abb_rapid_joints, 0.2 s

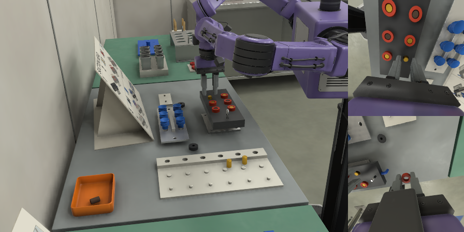R joints 125 35 63 108 -37 -93 79, 459 -112 147, 0 0 -100, 21 -98 0, 25. L joints 102 34 83 110 66 105 144, 436 68 105, 0 0 -100, 98 21 0, 28. Torso joints 724. Base. Camera 404 1249 595, 12 -89 -44, -99 -11 -5
T_ROB_R: MoveAbsJ [125.2,35.3,63.2,107.8,-36.7,-93.0,78.6], vmax, fine, tool0;
T_ROB_R: g_MoveTo 25.0;
T_ROB_L: MoveAbsJ [101.9,33.9,83.1,109.9,66.4,104.6,144.3], vmax, fine, tool0;
T_ROB_L: g_MoveTo 27.7;
Set_torso [724.3];
Set_base [0.0,0.0,0.0];

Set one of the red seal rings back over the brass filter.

T_ROB_R: MoveAbsJ [124.8,31.0,63.8,106.3,-36.0,-91.6,80.3], vmax, fine, tool0;
T_ROB_R: g_MoveTo 20.1;
T_ROB_L: MoveAbsJ [105.2,38.0,83.9,112.0,68.3,107.5,140.9], vmax, fine, tool0;
